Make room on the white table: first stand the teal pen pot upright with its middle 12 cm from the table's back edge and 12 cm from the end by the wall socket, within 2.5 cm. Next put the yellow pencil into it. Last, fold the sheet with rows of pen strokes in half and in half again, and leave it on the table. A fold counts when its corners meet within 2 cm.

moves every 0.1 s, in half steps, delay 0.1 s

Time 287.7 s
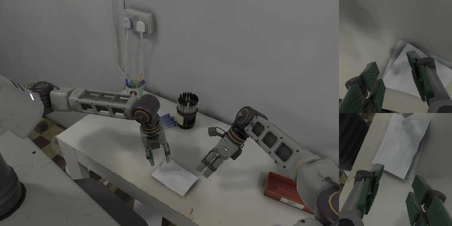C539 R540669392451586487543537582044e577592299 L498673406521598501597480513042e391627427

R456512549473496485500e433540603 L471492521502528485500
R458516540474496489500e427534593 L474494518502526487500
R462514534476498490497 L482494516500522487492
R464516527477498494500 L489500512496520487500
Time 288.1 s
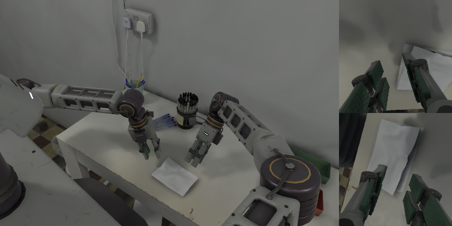C539 R530673403461586467546549574037e563599321 L492672412531595497595469492032e376624426

R465516523478498496500 L495502512495520485500
R470516519482500497500 L497504511495520483492
R475512514485500498500 L500506513492522479500
R483506505491498498500 L500508513491524478493
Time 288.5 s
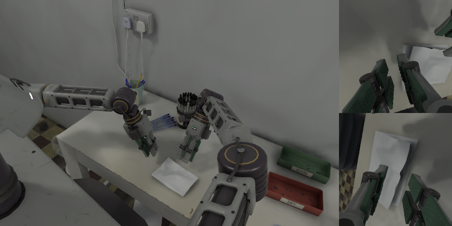C539 R523677409464580453546560565036e546605336 L490673415541590488588457479018e367622423

R492500500498498499500 L502508514491524476500
L502508514491524476489
L500508515491526476500
L500508515491524476500
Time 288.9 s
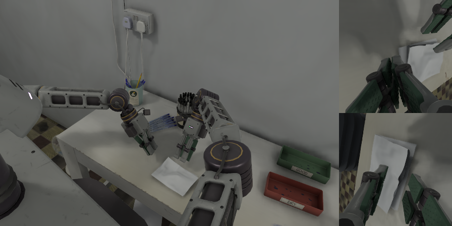C539 R521677410464579450546561564036e539608339 L491676418553580472573440467000e361623420

L500506513491522478500
L498506509494520481500
L500502506496514487500
L501500502498508492500
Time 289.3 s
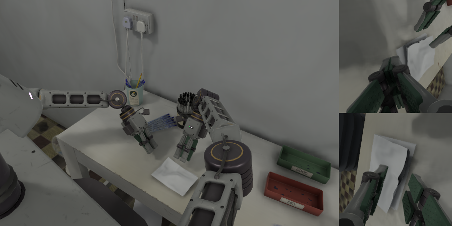C539 R521677410464579450546561564036e539608339 L490678422559569459557428461000e360625419

hold
hold
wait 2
R498498494
R502498491 L501498496
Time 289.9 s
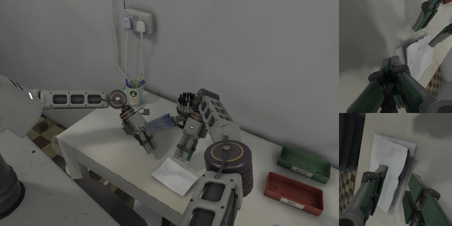C539 R521677410464579450546561564036e540608339 L490678422560568457555426460000e360626419

L503498495
hold
R498496494
L499496498
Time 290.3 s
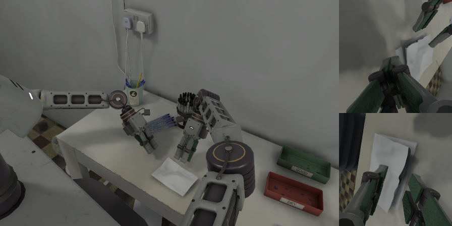C539 R521678409464579450546561564036e540608339 L491678422560568457555427460000e360627419

L499496498500500500513
L505496496
L513498494499500498526
L524502491496500495500
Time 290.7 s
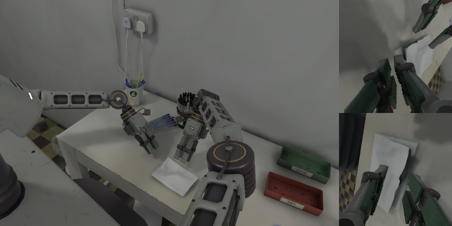C539 R521677409464579450546561564036e541607339 L491678422560568457555426460018e361627419

L536504489493500492503
L545504489493500492500
L544504487493500492500
L535502490496500493500
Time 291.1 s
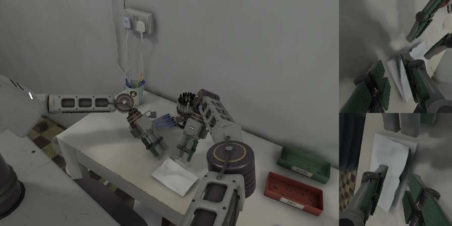C539 R521677409464579450546561564036e541607338 L500680420563562454550421464030e366631419

L523500493498500494500
L513498494499498496500
hold
hold
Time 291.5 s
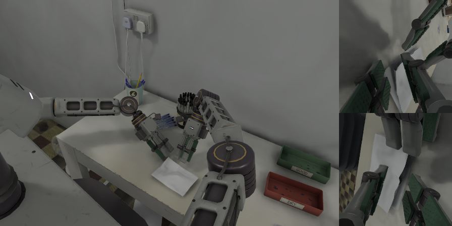C539 R521677409464579450546561564036e541607339 L504681419566559453548419466030e370635420

hold
R506498492498500501497 L503500497500500500495
R511500488499500502496 L507502496500500500492
R518502482497500503500 L510504491
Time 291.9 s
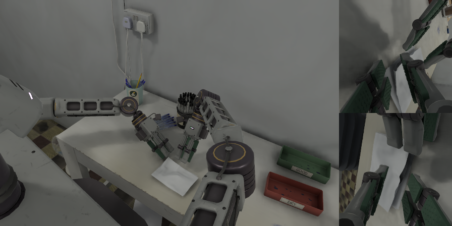C539 R522678408464579450546562564032e541608339 L505681419566558453547419466022e370635419

R522506477495500504500 L516504489
R518508476495500504500 L515500487
R513510480497500503500 L513492488
R506508484497500503500 L507484489
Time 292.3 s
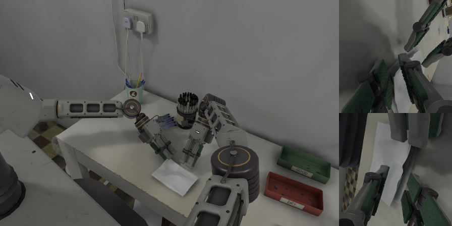C539 R526680405462576447544565562032e543609337 L508682417566558453547419466022e372637420

R501506489 L503478491
R498502494498500501500 L502474491
L500476492
L500482494
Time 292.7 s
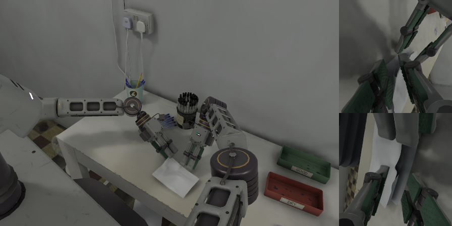C539 R527682404461574446543567560032e543611337 L509677415566558453548419466022e373636420

L501486496
hold
hold
hold
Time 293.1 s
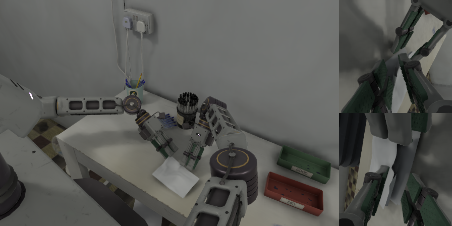C539 R527682404461574446543567560032e543611337 L509676415566559453548419466022e373635421

R498496492500500500505 L499494496
R497496488500500500510 L498490494
R493496483499500502500 L498486492
R492496479497500503500 L497484490
R489496478495500504500 L495482489
